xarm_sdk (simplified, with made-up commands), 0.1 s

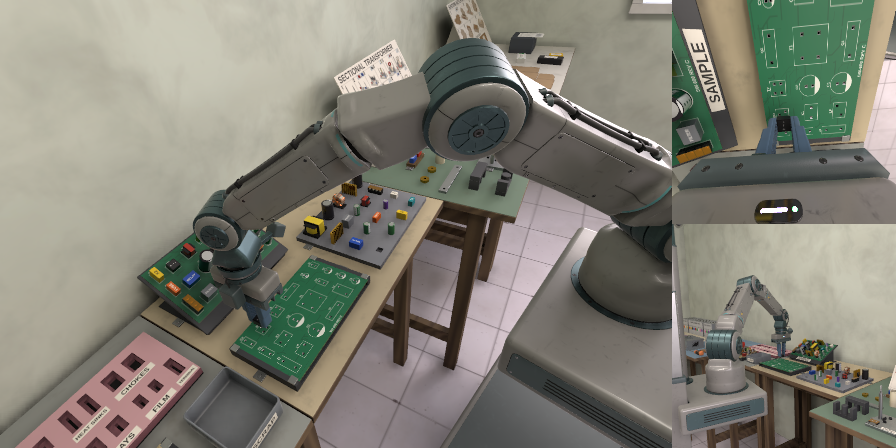R 522 432 859, 0 0 -100, -98 -22 0, 19. Base. Camera 99 608 1398, 57 -53 -63, -73 -68 -9
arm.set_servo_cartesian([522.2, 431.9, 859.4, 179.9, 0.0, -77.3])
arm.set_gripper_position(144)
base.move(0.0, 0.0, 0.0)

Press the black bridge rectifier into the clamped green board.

arm.set_servo_cartesian([521.9, 431.4, 856.1, 180.0, 0.2, -77.2])
arm.set_gripper_position(2)
